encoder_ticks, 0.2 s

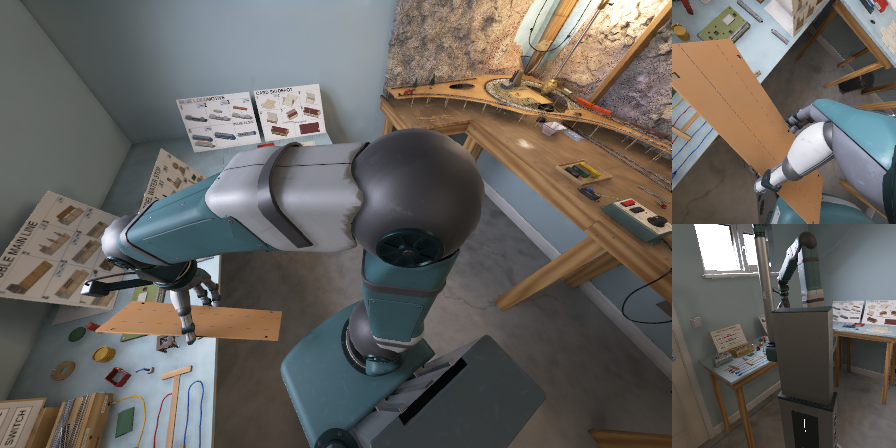R joints -48 -2 120 61 69, 273 290 363, -56 22 -80, 74 -29 -60, 89, tips 16 -5 125, 21 99 126, 4 97 126. Torso joints 772. Base. Camera 2 132 858, 53 -34 -78, -54 -84 0
1505,2030,3417,2745,2833,89,16,-5,125,21,99,126,4,97,126,772,0,0,2048

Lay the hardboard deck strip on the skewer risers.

1505,2030,3417,2746,2833,73,15,5,126,21,95,128,4,91,125,772,50,0,2059
